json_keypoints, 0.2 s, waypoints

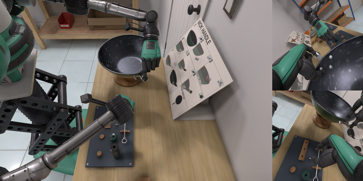R 353 -269 90, -24 4 -97, 48 87 -8, 10, tips 15 29 124, 16 64 125, 6 44 75, -10 40 66, -21 39 59. L 518 -148 153, -11 -26 -96, 34 90 -28, 32, tips 17 -15 124, 16 -78 125, 6 -45 63, -10 -43 56, -22 -42 51. Base. Camera 341 -604 646, 17 60 -78, 96 -29 -1
{"right": {"points": [382.3, -274.1, 206.8, 346.0, -282.3, 91.7, 360.6, -255.7, 89.2], "thumb": [14.9, 28.8, 124.4], "index": [15.6, 64.4, 125.2], "middle": [6.4, 43.9, 74.6], "ring": [-9.8, 40.4, 66.2], "little": [-21.4, 38.7, 59.3]}, "left": {"points": [530.2, -117.0, 268.5, 526.4, -125.2, 146.1, 508.8, -171.5, 160.7], "thumb": [16.7, -14.6, 124.2], "index": [15.7, -77.7, 124.9], "middle": [6.1, -44.7, 62.7], "ring": [-10.0, -43.3, 55.7], "little": [-21.8, -41.7, 50.7]}, "base": [0.0, 0.0, 0.000]}

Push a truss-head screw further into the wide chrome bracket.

{"right": {"points": [374.2, -274.6, 206.7, 344.7, -284.3, 89.8, 358.5, -257.2, 88.0], "thumb": [15.1, 28.7, 124.4], "index": [15.5, 64.7, 125.2], "ring": [-9.9, 40.4, 66.4], "little": [-21.2, 38.7, 59.3]}, "left": {"points": [530.4, -117.0, 267.0, 524.3, -132.1, 146.7, 511.6, -165.0, 157.1], "thumb": [14.9, -34.6, 120.3], "index": [16.8, -64.6, 123.9], "middle": [6.1, -44.2, 63.5], "ring": [-10.1, -43.6, 55.5], "little": [-21.4, -41.7, 50.7]}, "base": [0.0, 0.2, 0.000]}
